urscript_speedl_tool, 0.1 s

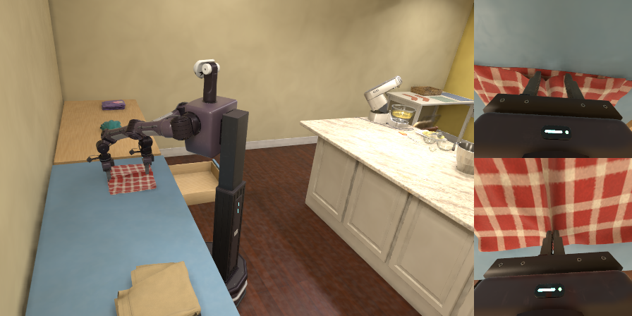R -494 1018 1871, 0 100 0, -37 0 93, 2. L -706 1030 1790, 10 99 4, -38 0 93, 48. Base. Camera 1846, 3 42 91, 100 -8 0

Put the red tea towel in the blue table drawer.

speedl(in_tool([0.000, 0.000, 0.000, 0.00, 0.00, 0.00]), a=5) # right
rq_move(255) # right
speedl(in_tool([0.016, -0.003, -0.004, 0.01, -0.17, 0.00]), a=5) # left
rq_move(144) # left
set_base([0.000, 0.000, 0.00])
